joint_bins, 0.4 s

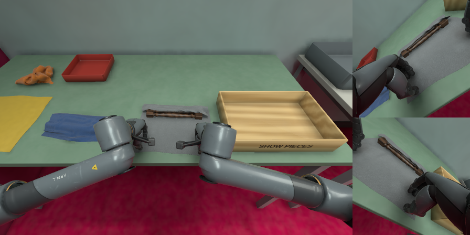R joints 26 48 -58 136 10 -92 78, 448 -86 23, 0 0 -100, 100 -5 0, 32, tips 17 22 123, 26 71 125, 6 71 125, -15 71 121. L joints 18 54 -48 137 15 -83 67, 463 130 24, -1 -1 -100, -100 4 1, 32, tips 17 -22 124, 26 -71 125, 6 -71 125, -15 -71 121. Torso joints 584. Base. Head 0 49. Camera 128 0 536, 66 0 -75, 0 -100 0

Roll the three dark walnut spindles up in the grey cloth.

126 128 125 124 124 132 129 86 128 128 128 128 128 128 128 128 128 128 128 128 125 127 125 125 123 133 129 85 128 128 128 128 128 128 128 128 128 128 128 128 128 128 128 128 128 128
